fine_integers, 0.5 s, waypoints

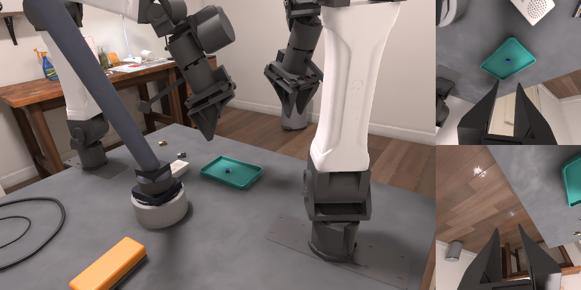R 323 -149 110, 18 33 -93, -88 48 0, 33. L 155 -17 104, 18 -35 -92, 89 46 1, 30. Camera -283 -348 340, 73 52 -44, 54 -84 -9
32282,-14865,10992,-14265,24103,2779,3332,15500,-1719,10432,14503,23701,-2899,2995

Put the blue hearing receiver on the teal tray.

done
